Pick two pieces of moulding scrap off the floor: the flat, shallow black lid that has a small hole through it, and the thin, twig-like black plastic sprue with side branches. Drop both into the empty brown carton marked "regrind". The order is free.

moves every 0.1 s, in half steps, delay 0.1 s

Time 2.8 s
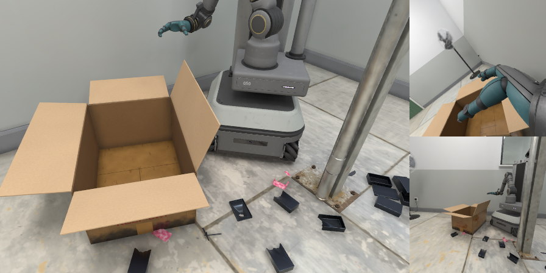C535 R477571516498513401400501503081t513490603i518589604m503590605e538501537

hold
Rm500499500
Ri498500500m500484499
Ri496500500m500463488
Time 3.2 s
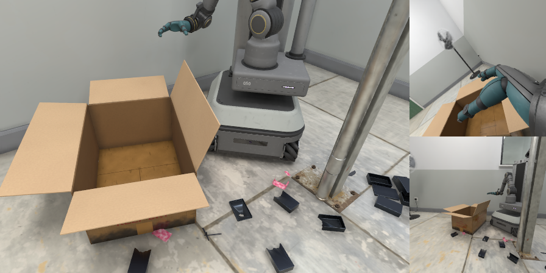C535 R477571516498513401400501503081t513490603i518589604m503589605e538501537

Ri496500500m501452468
Ri497500500m502463463
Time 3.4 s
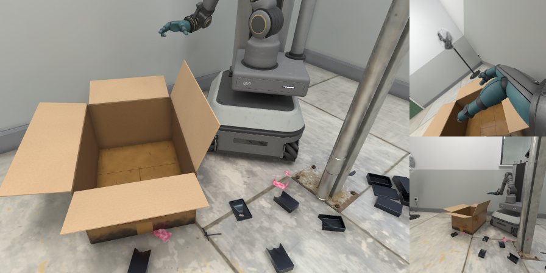C535 R477571516498513401400501503074t513490603i515589604m503564600e538501537

Rm502482471
Rm501495487
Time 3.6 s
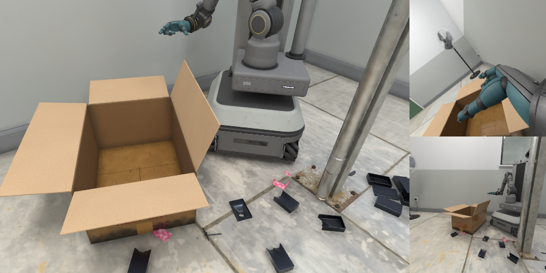C535 R477571516498513401400501503061t513490603i513589604m505538570e538501537

Rm500498494
Rm500500496
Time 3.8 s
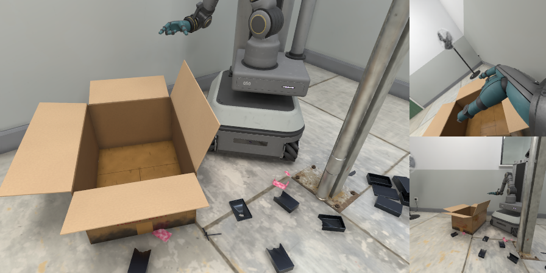C535 R477571516498513401400501503061t513490603i513589604m505536566e538501537

R500504498
R500512498e500514500
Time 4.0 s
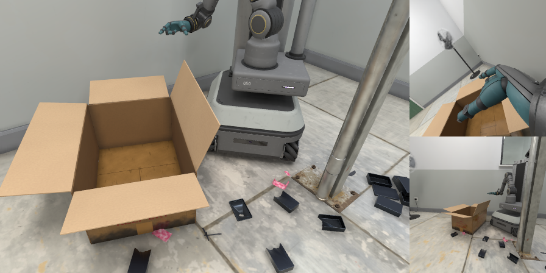C535 R477571516498513401400501503061t513489603i513589604m505536564e538501537

R500522498e500522500
R500522500e502524498
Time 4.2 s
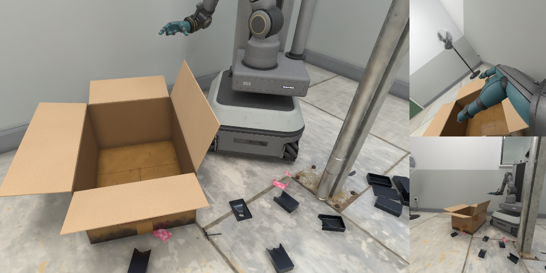C535 R477572516498513401400501503061t513489603i513589604m505537563e538502537

hold
hold
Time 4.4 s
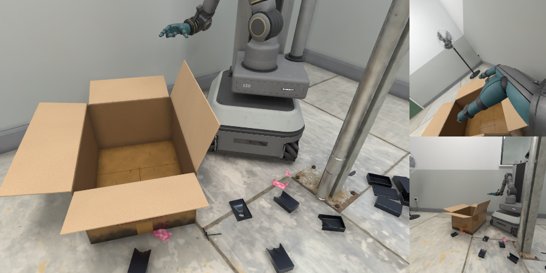C535 R477574516498513401400501503061t513489603i513589604m505537563e538504537

hold
hold
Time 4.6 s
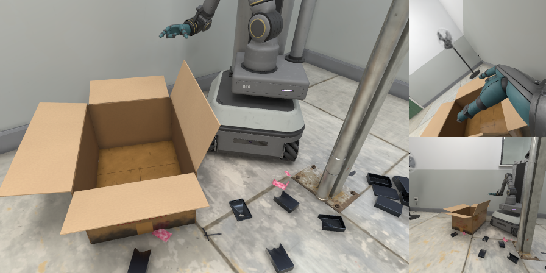C535 R477574516498513401400501503061t513489603i513589604m505537563e539505537

hold
Re489498488
Re479500475
Re473500464
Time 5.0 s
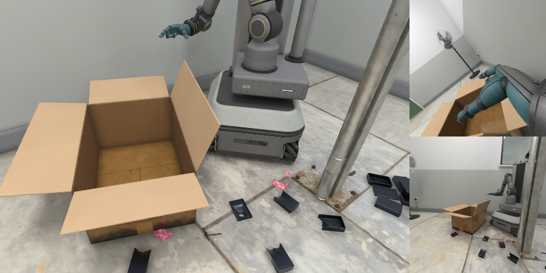C535 R477574516498513401400501503061t513489603i513589604m505537563e538505537

Re469502459
Re467504457
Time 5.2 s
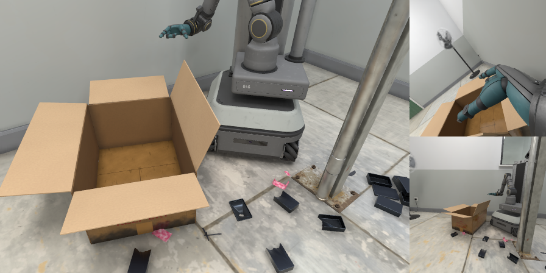C535 R477574516498513401400502503061t513489603i513589604m505537563e536505535

Re466506455
Re464508453
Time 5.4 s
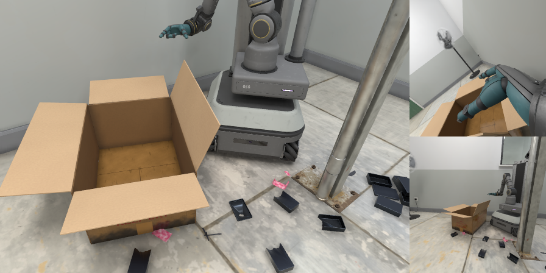C535 R477574516498513401400502503061t513489603i513589604m505537563e534505531

Re462512450
R499498494502498500500t500501500i500499500e469510449
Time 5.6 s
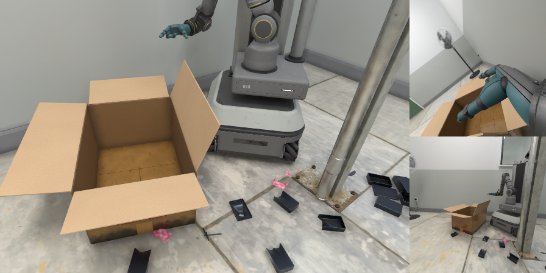C535 R477574516498513401400502503061t513489603i513589604m505537563e530506526

R498494484508496499500t500507502i500494502m500500499e490500454
R496490467515492496500t500503501i500497501e518484460
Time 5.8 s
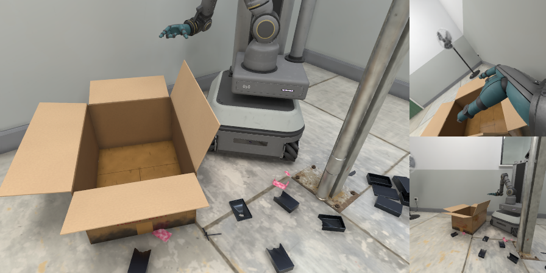C535 R477574516498514401400502503061t513490603i513588604m505537563e529507524

R497484447525488493500t500500501i499500500e551466465
R500482427534484490500
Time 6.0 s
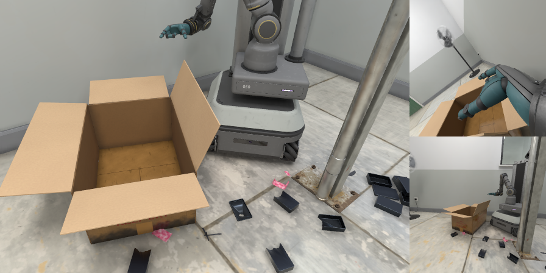C535 R477574514499516401400502501055t513493604i513585605m505537562e529506521

R504478410540482489500i500502499
R512478399546478490500m500500501
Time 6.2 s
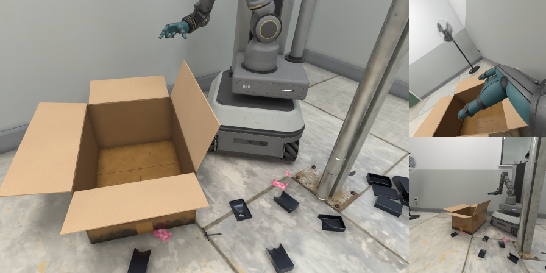C535 R476573510503524403400504497057t513492604i513586605m505537562e533503518

R521476392547476492500
R530478385547474494500
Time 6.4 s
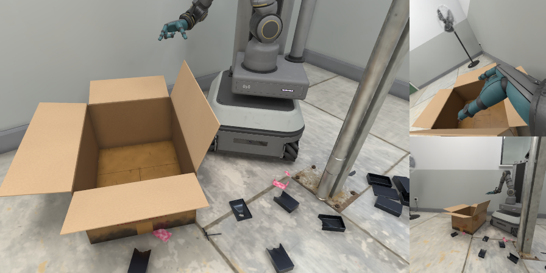C535 R477571502510534406401508493057t513492604i513585605m505537562e542499517

R541480380547474496500
R549482376547472498500
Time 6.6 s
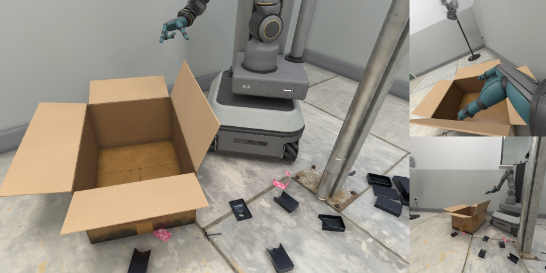C535 R479570494517545412401511487056t513492604i513584606m505537563e551497517

R562486373546470500500
R570490370544468502500
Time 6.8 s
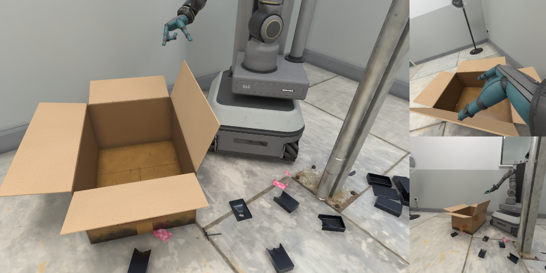C535 R483569485523555420403514481056t513491604i513584606m505537563e560496519

R582498370542468502500
R590504373538466501500
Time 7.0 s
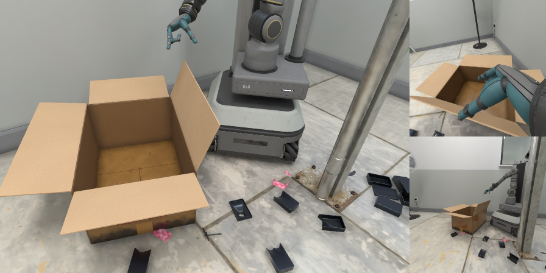C535 R489569475530564429405517475056t513491604i513584606m505537563e566496521

R598514376536466501500
R601522381534466501500
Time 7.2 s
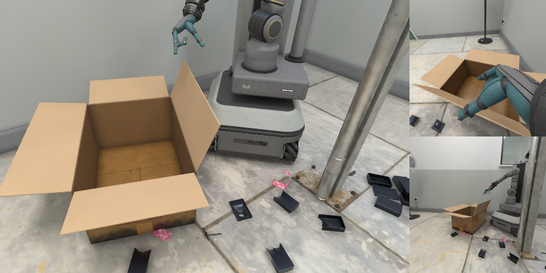C535 R495569466535571440407520469056t513491604i513584606m505537563e570496522

R604534387532468502500
R606544391528470502500
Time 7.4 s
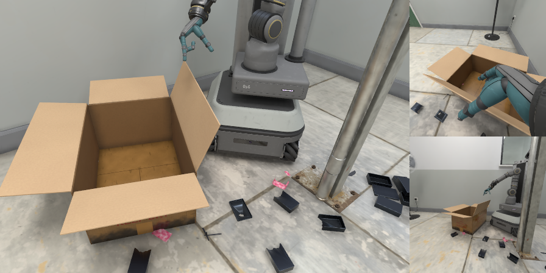C535 R505571455541578453411523461056t513491604i513584606m505537563e571496522

R605558397526472504500
R604570403522474503500
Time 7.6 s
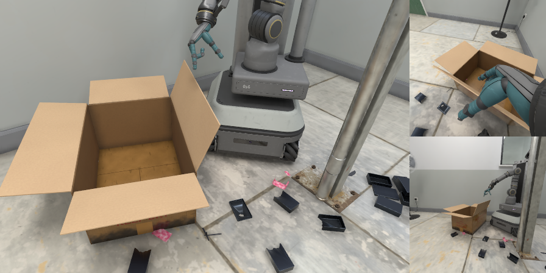C535 R511574449543581460413525457056t513491604i513584606m505537563e571496521

R599582409518478504500
R594594416512484504500
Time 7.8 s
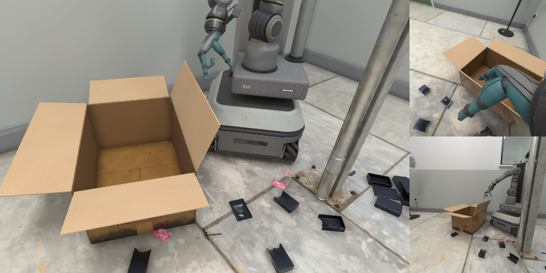C535 R519579441545584469416527453056t513491604i513584606m505537563e569496518

R585606423507490505500
R576612434505496507500
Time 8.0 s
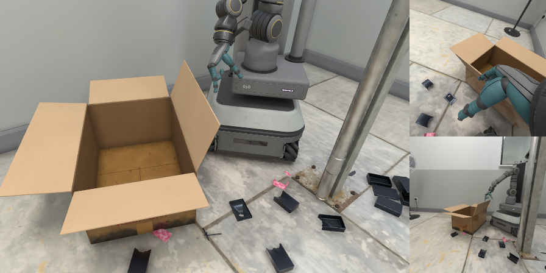C535 R528588434545586476419529450056t513491604i513584606m505537563e563496511

R562612446501500506500
R551608454499504506500
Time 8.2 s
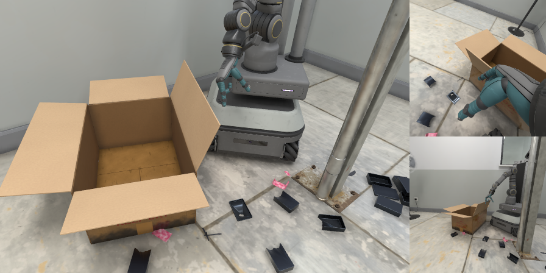C535 R533594430544587477419528449056t513491604i513584606m505537563e560496508

R542610459497508506500
R531622464497512510500
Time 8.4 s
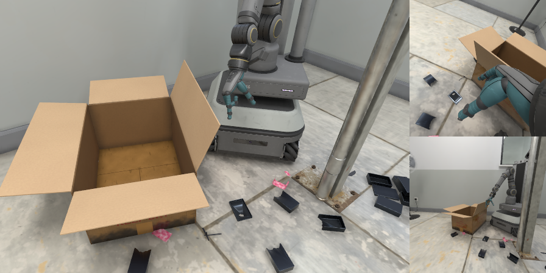C535 R537603426543587477418527450056t513491604i513584606m505537563e556498501

R520638470496514516500
R511648475496518518500e529586348
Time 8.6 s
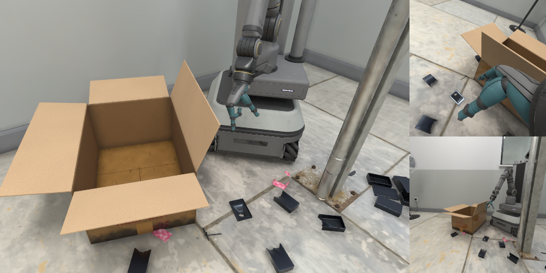C535 R540614422540588475416525452056t513491604i513584606m505537563e556503486

R505654480495518520500e532606351
R500656486495520522500e535622361
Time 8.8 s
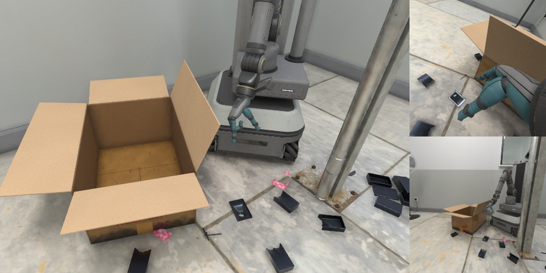C535 R541622420537589473414522455056t513491604i513583606m505537563e557506480

R499656490493518521500e533638375
R499656494491518521500e533650391
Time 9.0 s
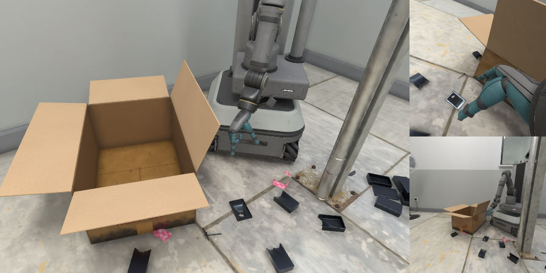C535 R541637419529591470410516460056t513491604i513583606m505537563e561520465

R500652498489516519500e530654411
R504642503490512515500e525648433
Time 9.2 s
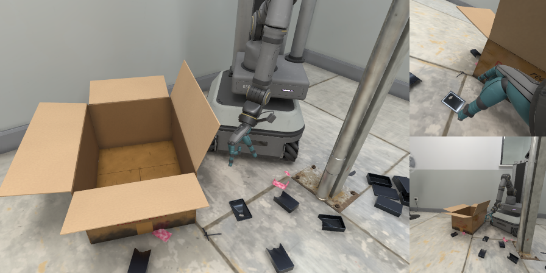C535 R541646418524591467408511463056t513491604i513583606m505537563e562525460

R505626505490510513500
R507604507491508509500
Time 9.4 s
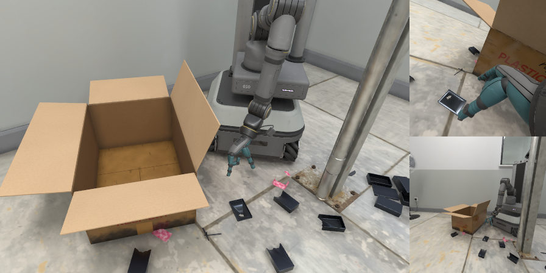C535 R541660418518591463406505467056t513491604i513583606m505537563e565542452

R507582507491506507500
R507560507
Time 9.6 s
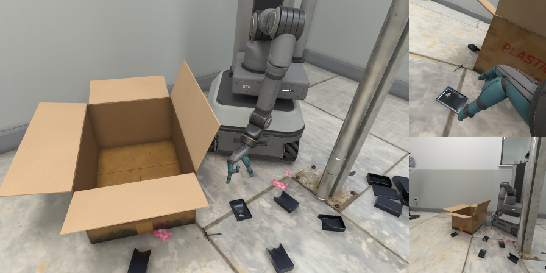C535 R541668418515591461405502468056t513491604i513583606m505537563e566550451

R505540505495502503500
R503522505
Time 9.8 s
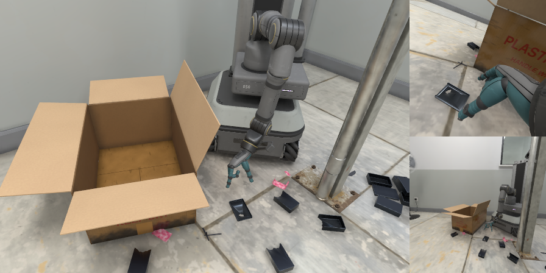C535 R541672418514590459405500469056t513491604i513583606m505537563e566553450

hold
hold
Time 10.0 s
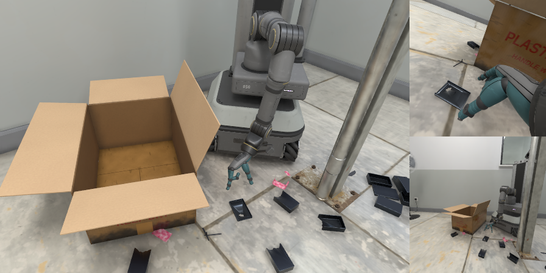C535 R542674419513590458405499470056t513491604i513583606m505537563e567556450

hold
hold
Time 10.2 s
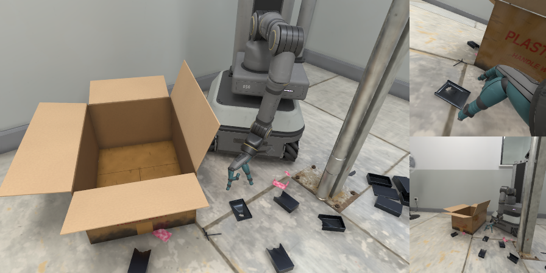C535 R542675419513590458405499470056t513491604i513583606m505537563e567556450

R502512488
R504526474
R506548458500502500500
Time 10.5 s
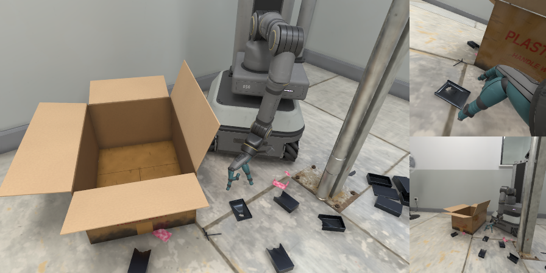C535 R542675419513590458405499470056t513491604i513583606m505537563e567556450

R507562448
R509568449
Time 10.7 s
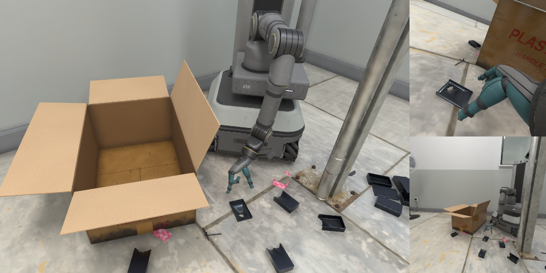C535 R542679415512590458405499470056t513491604i513583606m505537563e567562450

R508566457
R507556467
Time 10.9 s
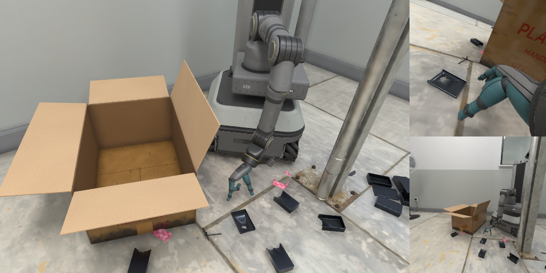C535 R543683412512590458404499471056t513491604i513583606m505537563e568565450

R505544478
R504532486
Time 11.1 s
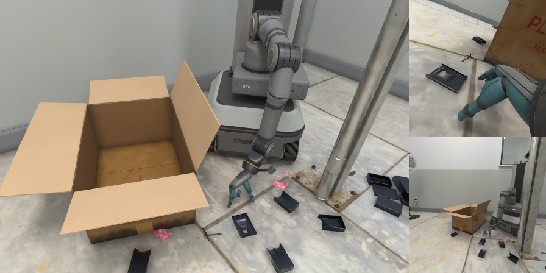C535 R543689408512590458404499471056t513491604i513583606m505537563e568572451

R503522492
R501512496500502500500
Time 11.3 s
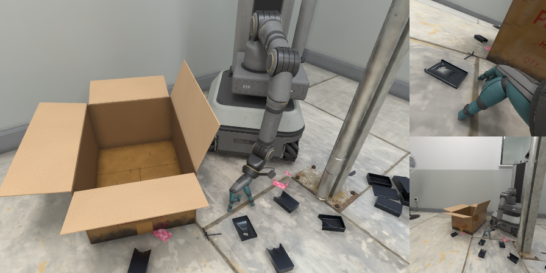C535 R544691407512590458404499471056t513491604i513583606m505537563e568573451

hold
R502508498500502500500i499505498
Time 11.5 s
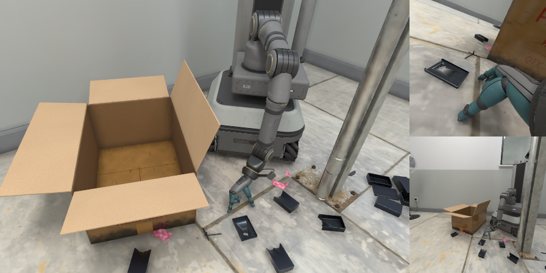C535 R544691407512590458404499471058t512490603i513583606m505537563e568574451

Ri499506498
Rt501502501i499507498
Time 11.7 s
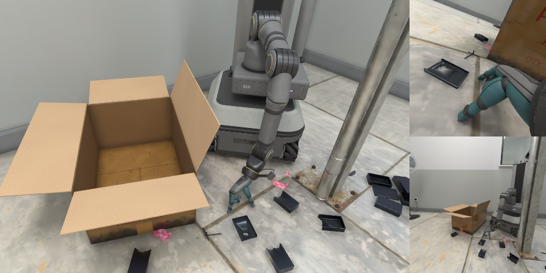C535 R543691407512590458404500471058t512490603i513583606m505537563e567574451

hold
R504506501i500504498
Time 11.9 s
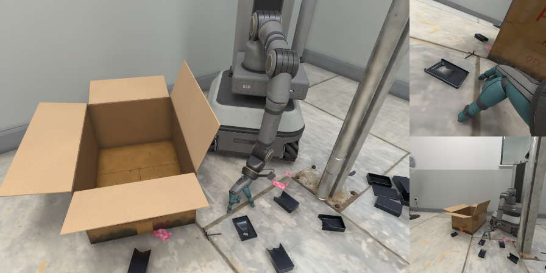C535 R543692407513590458404500471060t512490603i513588604m505537563e567574451

R504492501t501504501i500499500
R504474499t501507502i500493502m500500499
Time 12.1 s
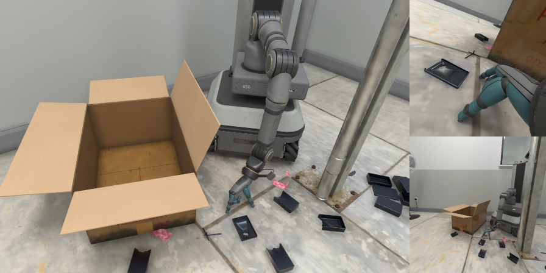C535 R544692407513590458404500471061t512490603i513589604m505537563e567574451

R503450494t501509502i500490503m500500497
R502432484498500502500t500499500i500498501m500500499
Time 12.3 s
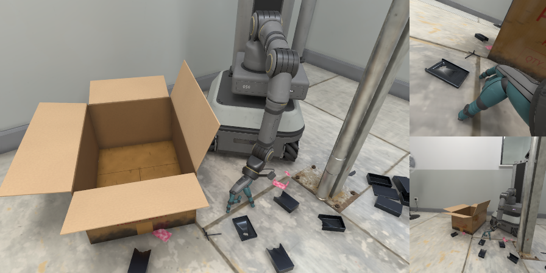C535 R544690407513590458404500471055t513494605i513586605m505537562e568571450

R504438454496500499500t500496499i500504499m500500501
R507458422494500499500
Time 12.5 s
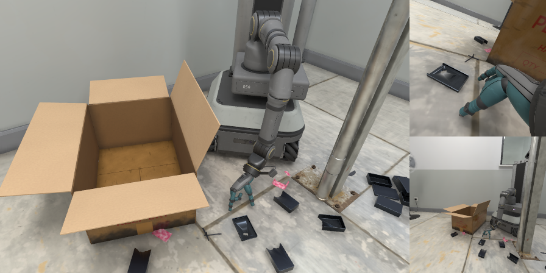C535 R544686406512590458404500471050t513497605i513582606m505537561e568569450

R509494402492500499500i500503499m500500501
R510524400492498499500
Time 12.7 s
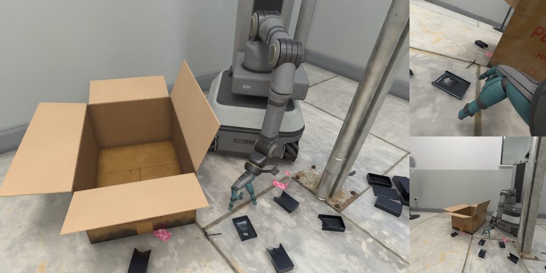C535 R545682402513589457404499471057t513492604i513587605m505537562e568566450

R508548426
R504556456
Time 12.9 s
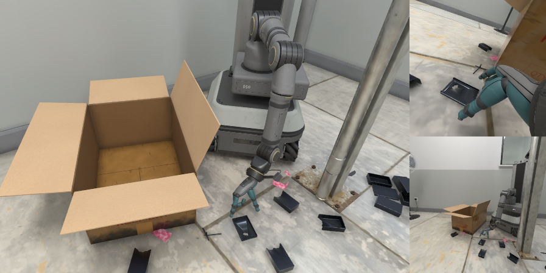C535 R545683394513588455404499471058t513492604i513587604m505537563e569569450

R501552480496500499500
R499544492
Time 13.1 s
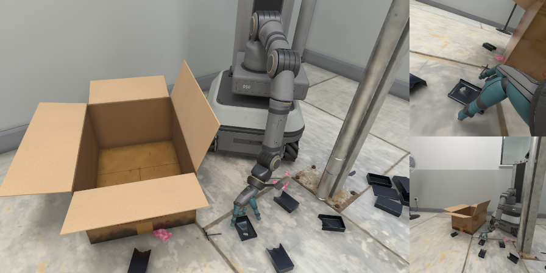C535 R546687389513588454404499470058t513492604i513588604m505537563e568576451

R500532498498500500500
R500522500
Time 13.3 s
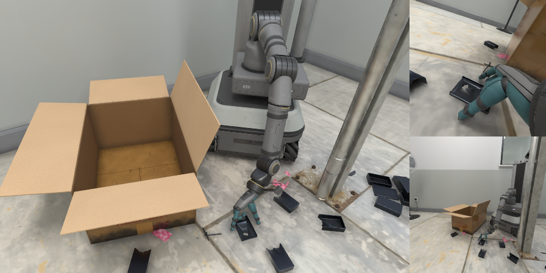C535 R546691388513588453404499471058t513492604i513588604m505537563e568580453

hold
hold
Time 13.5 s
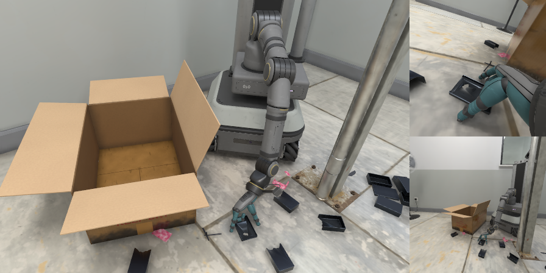C535 R545692388514587453404499471061t513489603i513588604m505537563e567582453

Rt499503501
hold
Rt498504501i500499500
hold
